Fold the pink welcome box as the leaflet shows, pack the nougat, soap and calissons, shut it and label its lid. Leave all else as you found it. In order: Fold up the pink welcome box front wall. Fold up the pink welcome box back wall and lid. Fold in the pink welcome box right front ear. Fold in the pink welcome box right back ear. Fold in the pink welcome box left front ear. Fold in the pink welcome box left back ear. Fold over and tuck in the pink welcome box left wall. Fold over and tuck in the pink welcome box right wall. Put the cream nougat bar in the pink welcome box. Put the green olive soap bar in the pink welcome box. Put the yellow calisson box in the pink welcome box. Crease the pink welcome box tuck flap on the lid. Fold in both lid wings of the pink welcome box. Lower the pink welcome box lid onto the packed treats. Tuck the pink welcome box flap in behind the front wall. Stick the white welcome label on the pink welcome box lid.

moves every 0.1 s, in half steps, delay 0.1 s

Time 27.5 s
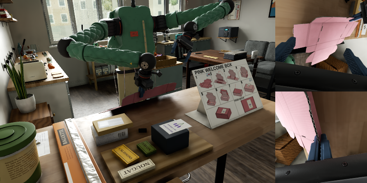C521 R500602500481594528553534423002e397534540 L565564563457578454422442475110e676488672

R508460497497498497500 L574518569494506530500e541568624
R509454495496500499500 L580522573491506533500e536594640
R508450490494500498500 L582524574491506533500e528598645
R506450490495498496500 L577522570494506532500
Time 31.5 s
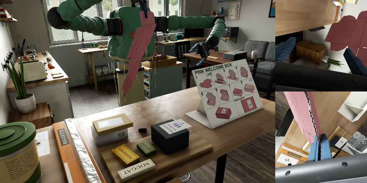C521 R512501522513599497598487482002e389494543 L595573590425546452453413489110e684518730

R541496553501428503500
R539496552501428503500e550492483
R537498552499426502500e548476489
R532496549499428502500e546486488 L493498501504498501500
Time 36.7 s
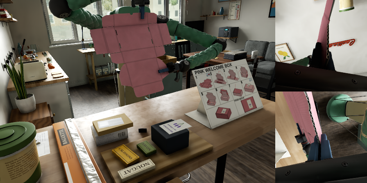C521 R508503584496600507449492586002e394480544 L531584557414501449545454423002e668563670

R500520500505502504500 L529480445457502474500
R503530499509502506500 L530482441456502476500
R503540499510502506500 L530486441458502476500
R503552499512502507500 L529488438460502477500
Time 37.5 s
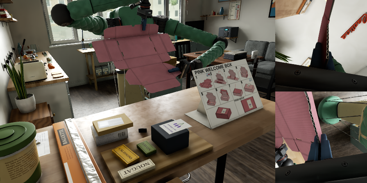C521 R509525583488597521453476585002e396494540 L545578529412501452515406471003e665559657

R501604503494502498500e494556493 L520466450440502467500
R502606501493502497500e496558494 L512464464439502469500
R503606499493502497500e498562495 L507470477441502470500
R507606494491502496500e498564495 L501476487445502471500
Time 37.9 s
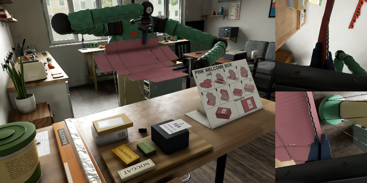C521 R509545583490597520454478586002e394503540 L549573520412501453495400508003e663559654

R509604489491502496500e501558496 L496484499450502475500
R514606482491502496500e506558496 L493492501453502479500e486522492
R519606473491502496500e510560497 L492500503454502479500e480534492
R523604464491502496500e512556496 L495510502460502482500
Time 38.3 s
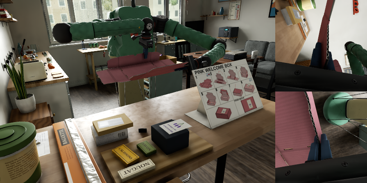C521 R511569581492598516455483587002e394515539 L550570517411501454476414545002e661563653

R526604457489502496500e514558497 L497520501464502483500
R531600450487502495500e519554497 L498526499466502484500
R532598446487502495500e523548496 L498530499469502485500
R532590446487502495500e525546497 L497534501475502488500
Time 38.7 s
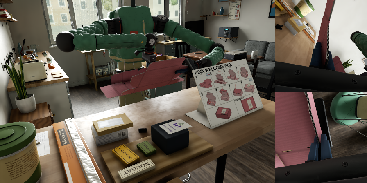C521 R516592572495599510455489589002e396527539 L550574516411501455465436569003e657571653

R531582450487502495500e525542497 L497536503480502492500
R525572458487502495500e522536498 L495536507485502494500
R519562469487502495500e520532499 L494538510491502496500
R515550478489502496500 L492534514496502500500
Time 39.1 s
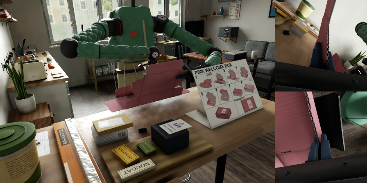C521 R522611562499600504456496590002e400536539 L551582515410501456461454580003e653578654

R510538485 L492532514
R507522488494500498500 L494528509514500508500
R506514491496500499500 L494530504525500512500
R504504495 L495522502527500513500
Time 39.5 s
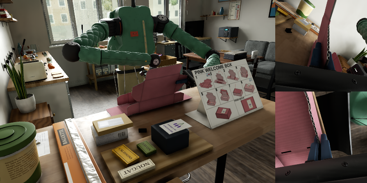C521 R524622559500600500456500590002e402541539 L551591516410501456461455580003e651584656

R506498496498500499500 L495516502522500511500
R504498495 L494510504511500504500
L493504506500500500500
R504498495496500499500 L491498511487500495500
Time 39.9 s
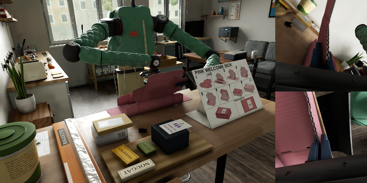C521 R524623559500600501457499590002e402542539 L551592515410501457463445575003e651583655

L489494517477500488500
R503500497494500498500 L487494521466500484500
L487494523462500482500
L489500517475500488500
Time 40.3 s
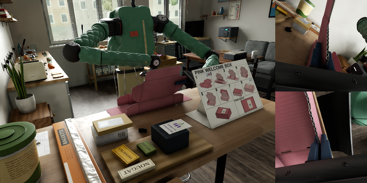C521 R524623559500600500457500590002e402542539 L550590517410501457460463583003e650585657

hold
L496506505
R503500497496500499500
hold
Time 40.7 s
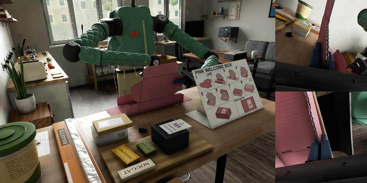C521 R524623559500600499457501590002e402542540 L549590519410500457458475587002e650587658

hold
R503498497 L495512507
R503498499498500499516 L494518509
R502496501 L494520509
R502494501500500500540 L494522509
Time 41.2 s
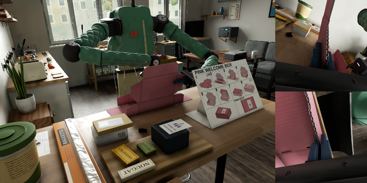C521 R524623559500600499457501590008e402542540 L549590519410501457458475587002e650587659

R499488502500500500538
R495480502500500500500
R485456505 L495522507
R472434506
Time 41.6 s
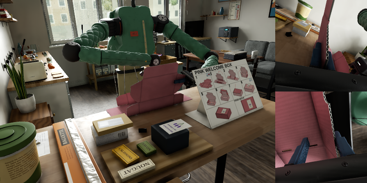C521 R524621559500600499457501590056e402541539 L549590519410500457458474587003e650587658

R445438493502502501500e444462512
R416458477e417464525
R395476466e394474539
R385490460500500500496e385482551
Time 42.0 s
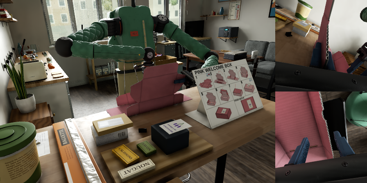C521 R512609557500600500458500591056e389533543 L549590519410500457458474587003e650587658

R379496464e384480559
R378496470500500500492
R383496481
R399496494500500500489
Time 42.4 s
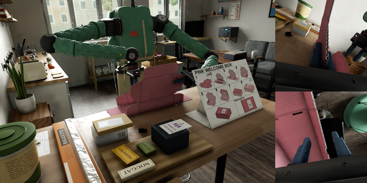C521 R486608549501600500458501591048e362529556 L549590519410501457458474587003e650587659

R436498498
R470498499
R493498501
hold
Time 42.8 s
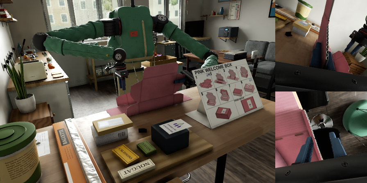C521 R471608547501600500458501591037e348527566 L549590520410501457458474587003e650587659

hold
R501498503499500502497
hold
hold
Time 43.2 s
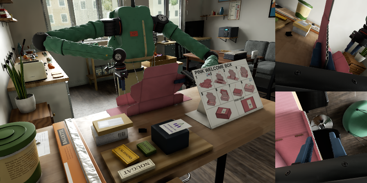C521 R470608547500600500458501591036e348527567 L549590519410501457458474587003e650587658

hold
hold
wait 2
R506498502
hold
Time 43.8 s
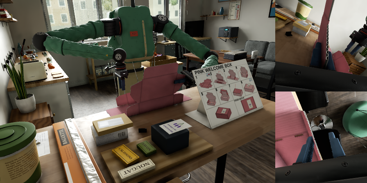C521 R470608547500600500458501591034e348527566 L549590519410501457458474587003e650587658

hold
hold
hold
R479508504501498496500
R459524505503498493500
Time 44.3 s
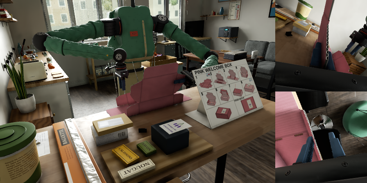C521 R471608547500600500458501591034e349527566 L549590519410501457458474587003e650587658

R457556500503498493500e474510528
R470582488502498494496e494518509
R487582467e515524489
R505560450500500500526e530520473
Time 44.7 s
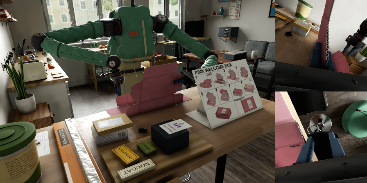C521 R463620546505600502456501590034e342529572 L549590519410501457458474587003e650587659

R523536442
R542512448500500500540
R562498475500500500539
R572496503
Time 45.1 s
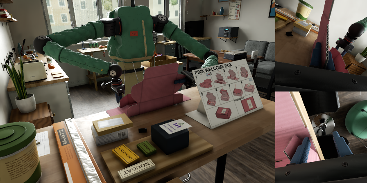C521 R467629535505600503456500590062e350532566 L549590519410501456458473587003e650587659

R570494519
R559496524500500500497e552510463
R547496517
R537494509498500499470
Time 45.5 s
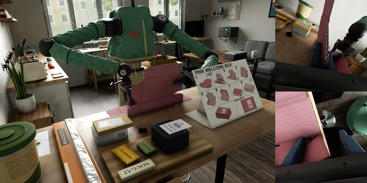C521 R481629537505600503456500590080e360535558 L549590519410501456458474587003e650587659

R524494510
R518496514496500499470
R515496517496500499500
R510496517496500499479
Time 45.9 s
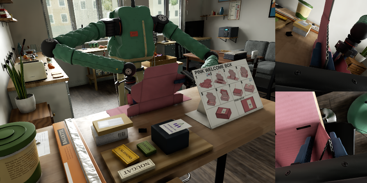C521 R488628539506600501456502590029e365536555 L549590519410501456458474587003e650587659

R506496513
hold
hold
R501496503500498500497
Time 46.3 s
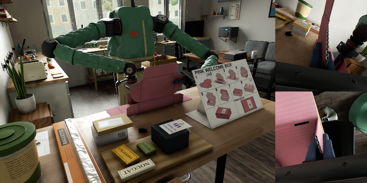C521 R489628541507600499457504590009e365537555 L549590519410501457458474587003e650587658

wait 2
R502496501500500500504
R501496498502500501529
R502492490
R504488480504498501538
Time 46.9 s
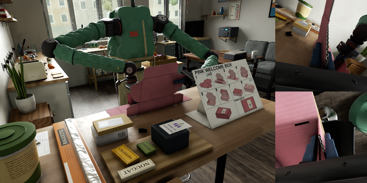C521 R489628541506600500457503590028e365537555 L549590519410501457458474587003e650587658

R492482473505498498500
R473474470507500494500
R449458466509500489500
R434442460509502484500e437472544
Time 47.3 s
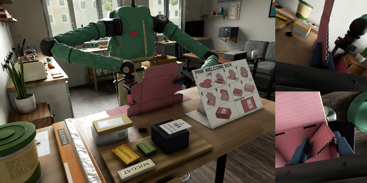C521 R485623535509600504456500590056e362535557 L549590519410501456457474587003e650587659

R433432452512508481500e439468544
R448436447519518480500e456478534
R471462439527540481500e483496515
R487490430536560484485e503510499
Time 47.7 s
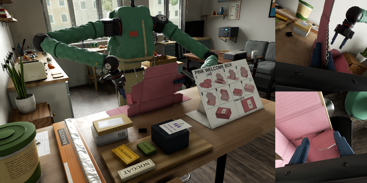C521 R472610523524596514466495594055e348528567 L549590519410501456457474587003e650587659

R498506426543570485500e515518489
R499510426545574486471e519520486
R501508429543572485500
R501510429543574485485
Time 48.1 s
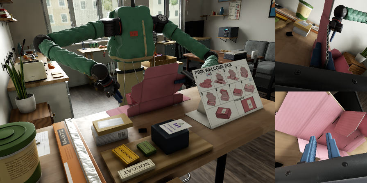C521 R472612506545586525515465592023e349530567 L549590519410501456457474587003e650587659

R509512435542574487500
R521516437542574487495e526528483
R531522439543572485500e529530482
R534524443540568486500e528530483
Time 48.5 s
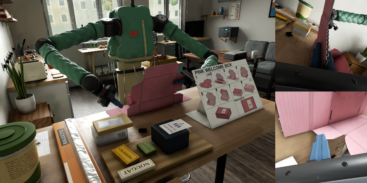C521 R474615491567572520553436555000e351535565 L549590519410501456457474587003e650587659

R546530471530552490500e532530480
R555532503517530494500e532526480
R549528533
R529518551499498502500
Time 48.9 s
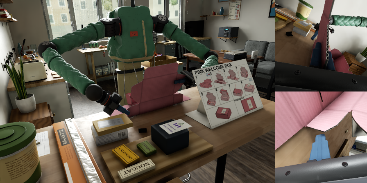C521 R484622487576564510561424521000e356540563 L549590519410501456457474587003e650587659

R504506566496490505500
R488496577491484505500
R496488578482482508500e483482510
R518484572474482511500e494474500
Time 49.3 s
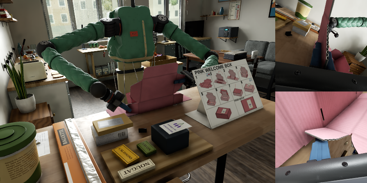C521 R484624501573567513562427530000e352540566 L548590519410501457458474587003e650587658

R543480560465484512500
R558480543461490512500
R571480522459498510500
R569480500464504503500
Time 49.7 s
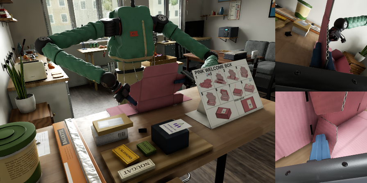C521 R494620512566575500564444554000e351533565 L549590519410501457459474587003e650587659

R556486488474504500500e541498467
R536492484486502498500e534504475
R516496491e521506485
R497500501500500500500e507500494
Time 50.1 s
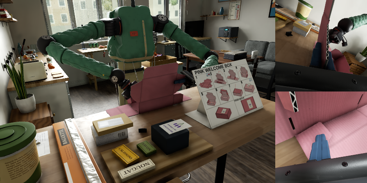C521 R505618510566574486565454560000e357532560 L549590519410501457458474587003e650587658

R471502514513498501500
R448504522525496502500
R433504510534498501500
R427502494539500500518
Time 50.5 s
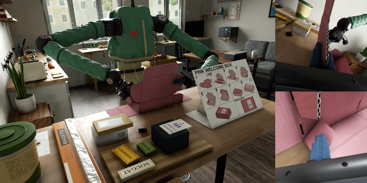C521 R496619512565576497564447555000e354531562 L549590519410501457458474587003e650587658

R436484487513504510500
R448466485485508522530
R466458493467510528500
R480462503462508526509
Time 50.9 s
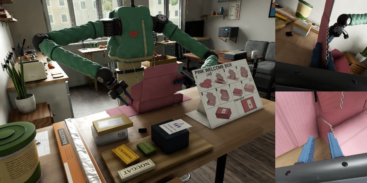C521 R483614509555583493573455551030e346526568 L549590519410501457458474587003e650587659

R497470525464510524500
R507480546471516525500
R513490559470520527509e522502479
R518500568465522529500e543516463
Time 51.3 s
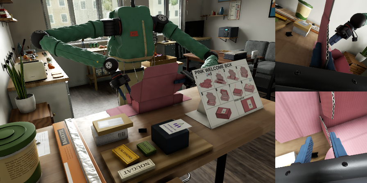C521 R482610516540587470583480551048e345524569 L549590519410501456458474587003e650587659

R519520555469520524500e554530457
R514554525482510512500e548538466
R508572497e532536479
R508564486500500500500e532530480
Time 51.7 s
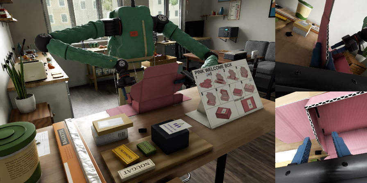C521 R485618524524584451590500544048e353529562 L549590519410501457458474587003e650587658

R511542478e530518480
R516520472
R516508472
R515508474
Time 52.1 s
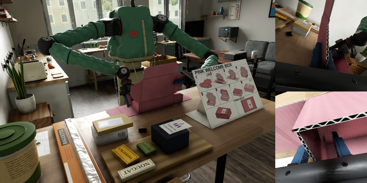C521 R488626518524584451590500544048e358533559 L548590519410501457458474587003e650587658

R513508479500500500485
R506506490
R503500499498500499460
R502498501498500499460
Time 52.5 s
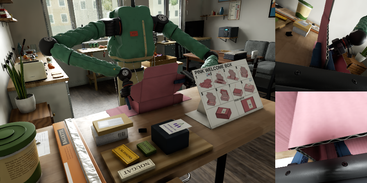C521 R490628514524584451590500544027e361534557 L548590519410501457458474587003e650587658

R499498502498500499473
hold
R499500502
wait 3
R501502503
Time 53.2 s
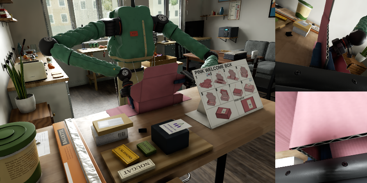C521 R490628514524584451590500544002e361534557 L548590519410501457458474587003e650587658

hold
R501504503 L497514507501500498500
R499506502 L498508506502500494523
L496504505504500489500
L499498504506500485540
L523486513506500485528
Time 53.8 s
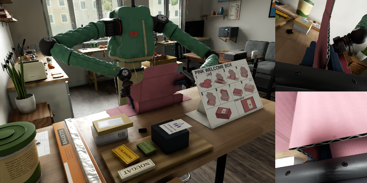C521 R490628514524584451590500544002e361534558 L548591519410507456456474586044e653582657

L549492528507502483515
L578498547507502481500e553438534
L587502561506502479500
L556510581505506461500e551430544
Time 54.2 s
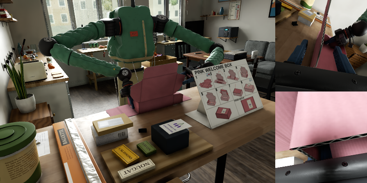C521 R490628514524584451590500544002e361534558 L560590526412520457453475585059e661572662

L516520595502512441500e543424528
R499506502 L486526594503512434500e532414502
L471528588506512436500
L461528586510512437500
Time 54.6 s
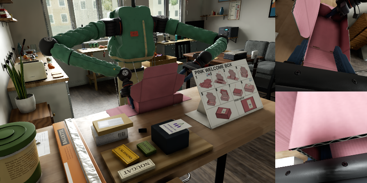C521 R490628514524584451590500544002e361534558 L562596547427560466453494588059e673548670

L444530592520508435500
L427530596527504433494
L418530596532502431500
L422536592531500435491e425458355
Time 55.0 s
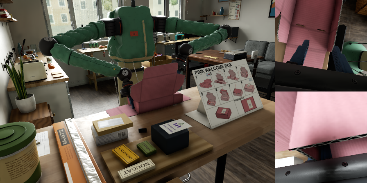C521 R490628514524584451590500544002e361534558 L550602565459589479456500590053e671535658

L431546586526500446500e413474363
L450564570521502459489e423506396
L478588539512502475500e444536436
L505596504506500490503
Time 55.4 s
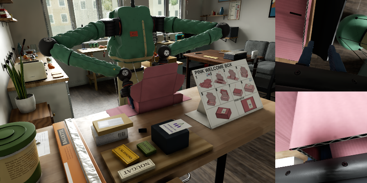C521 R490628514524584451590500544002e361534557 L537614581493600496456501590033e656530632

L524572473
L525544450500500500522
L509518435
L484504433500500500527
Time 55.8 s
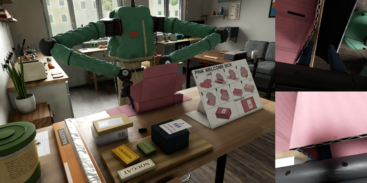C521 R490628514524584451590500544002e361534558 L541629573496600498455500590033e652538629

L457500442e450504448
L440498456
L439494469
L445494480497502501486
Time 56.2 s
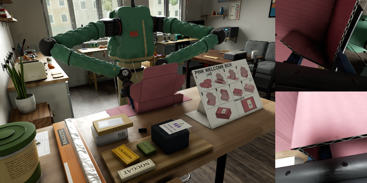C521 R490628514524584451590500543002e361534558 L532629560496600498455500589060e643539619

L460494492496500500500
L473494502494500498462
L480494507
L486496507496500499482
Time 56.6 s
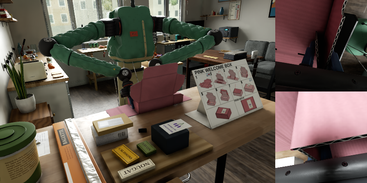C521 R490628514524584451590500544002e361534557 L523628558497600496456503590022e636540613

L494496504
hold
hold
hold
